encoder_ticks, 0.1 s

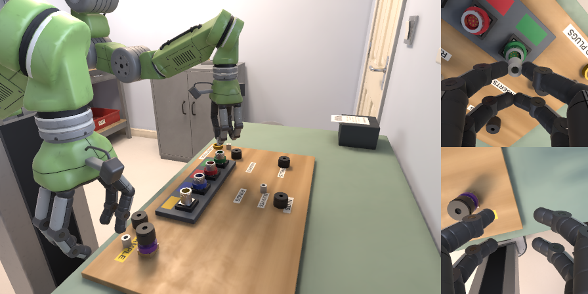R joints 12 -34 96 49 123 144 -145, 444 -272 108, 0 0 -100, -24 -97 0, 40, tips 18 -28 147, 18 28 147, -18 28 147, -18 -28 146. L joints -9 -15 83 44 59 -147 17, 499 134 107, 0 0 -100, -63 78 0, 10, tips 18 13 146, 18 -13 147, -18 -7 143, -18 6 143. Torso joints 734. Base. Camera 729 -501 374, -33 85 -40, 94 35 -2
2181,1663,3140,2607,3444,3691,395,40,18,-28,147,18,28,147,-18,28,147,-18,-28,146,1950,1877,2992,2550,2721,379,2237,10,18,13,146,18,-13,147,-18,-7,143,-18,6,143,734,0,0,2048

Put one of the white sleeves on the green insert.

2181,1663,3140,2607,3444,3691,395,40,18,-28,147,18,28,147,-18,28,147,-18,-28,147,1951,1879,2979,2557,2713,389,2228,0,18,4,143,18,1,141,-18,-3,142,-18,2,141,734,0,0,2048
